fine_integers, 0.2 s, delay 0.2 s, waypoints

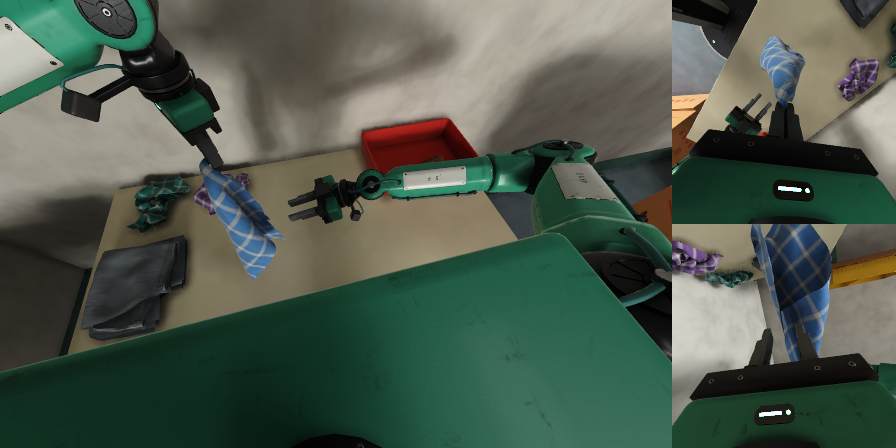R 462 8 303, 10 94 -31, -99 10 1, 34. L 463 118 510, -1 0 -100, 87 49 -1, 2. Base. Head -14 60. Camera 120 -18 800, 48 -12 -87, -25 -97 0
46196,837,30336,-13496,15019,9816,3408,46263,11783,50997,-15826,-27069,89,236,0,0,0,-2486,10490

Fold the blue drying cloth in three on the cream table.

44364,4190,29536,-12567,15568,9173,3408,46314,11870,51026,-15721,-27091,115,438,29,-40,-2,-2481,10490
